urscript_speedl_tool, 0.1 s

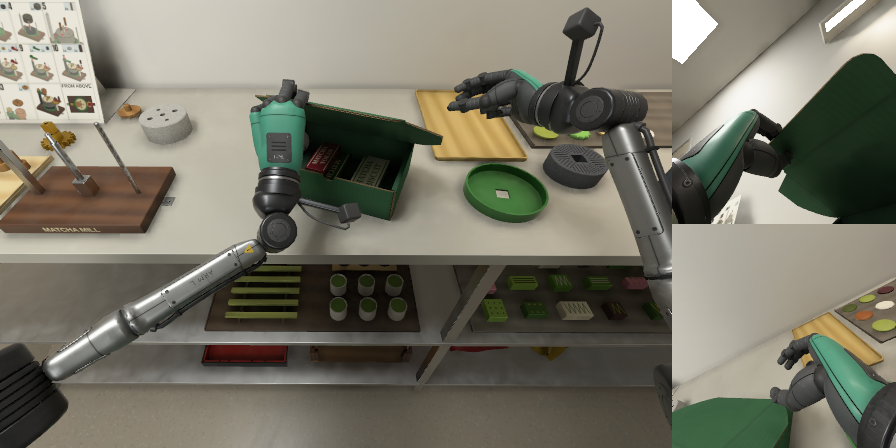R 216 273 538, -80 44 41, 46 0 89, 36, tips 15 21 125, 24 72 125, 6 72 125, -10 40 66, -21 39 60. L -60 256 491, 4 10 99, 0 100 -10, 0, tips 15 -41 122, 24 -54 125, 6 -56 126, -10 -43 56, -22 -42 51. Base. Head 0 41. Camera 1303, 0 74 67, 100 0 0

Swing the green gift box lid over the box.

speedl(in_tool([0.000, 0.000, 0.000, 0.00, 0.00, 0.00]), a=5) # right
rq_move(158) # right
set_thumb([0.000, 0.000, 0.000]) # right
set_index([0.000, 0.000, 0.000]) # right
set_middle([0.000, 0.000, 0.000]) # right
set_ring([0.000, 0.000, 0.000]) # right
set_little([0.000, 0.000, 0.000]) # right
speedl(in_tool([0.000, -0.031, 0.007, 0.00, 0.00, 0.00]), a=5) # left
rq_move(255) # left
set_thumb([-0.004, 0.031, 0.011]) # left
set_index([0.001, -0.022, 0.006]) # left
set_middle([0.001, -0.026, 0.015]) # left
set_ring([0.000, 0.000, 0.000]) # left
set_little([0.000, 0.000, 0.000]) # left
set_base([0.000, 0.000, 0.00])
set_head([0.00, 0.00])
